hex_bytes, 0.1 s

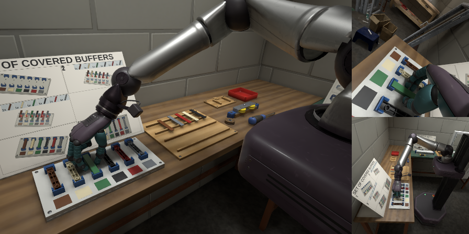R -206 375 452, -3 100 -3, -78 -4 -62, 18, tips 15 30 124, 24 63 125, 6 63 125, -10 41 57, -22 41 51. Base. Camera 398, 3 45 89, 100 -6 0

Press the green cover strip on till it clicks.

7FF8037E0800800800CDF8008008008008008008008008008008008007F97F980E800800800
